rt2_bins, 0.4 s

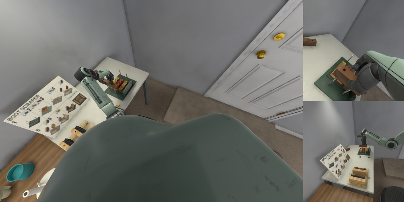R 752 -21 203, 3 -4 -100, 59 -81 5, 24, tips 20 34 149, 26 78 150, 5 76 149, -16 74 145. Base. Camera 84 -35 890, 39 -26 -89, -55 -83 0

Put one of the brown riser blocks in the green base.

0 128 128 120 131 126 128 236 128 128 128 128 128 128 128 128 128 128 128 128 128 128 128
